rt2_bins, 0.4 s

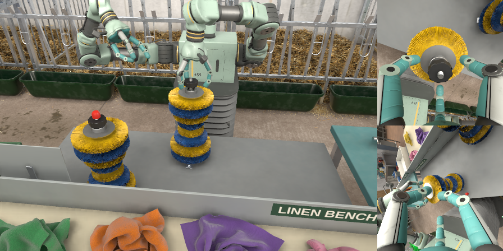R 446 -259 420, 46 56 -69, -68 -28 -68, 54, tips 0 -28 147, 3 1 145, -63 37 147. L 477 -41 355, 4 -7 -100, 82 -57 7, 88, tips 0 52 147, 45 -26 147, -44 -26 146. Base. Camera 1411 49 807, -82 -9 -57, -11 99 0

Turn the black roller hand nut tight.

0 128 128 128 128 128 128 159 128 128 128 128 128 128 128 128 128 127 129 127 128 128 128 98 128 128 128 128 128 128 128 128 128 128 128 128
